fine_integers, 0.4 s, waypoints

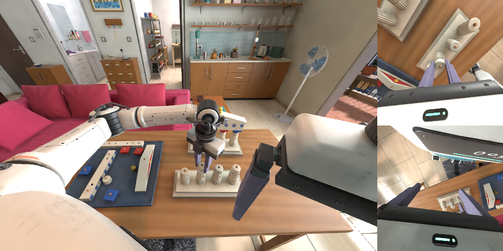R 248 -61 374, 0 0 -100, 1 100 0, 128. L 442 140 145, 0 0 -100, -25 -97 0, 33. Base. Camera 146 41 594, 69 38 -61, 48 -88 0
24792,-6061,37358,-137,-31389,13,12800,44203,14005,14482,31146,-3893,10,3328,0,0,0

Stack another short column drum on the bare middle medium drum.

24780,-6031,37354,-4,-31414,-1,12800,44156,14088,13110,31149,-3893,11,2018,-2,-1,-3
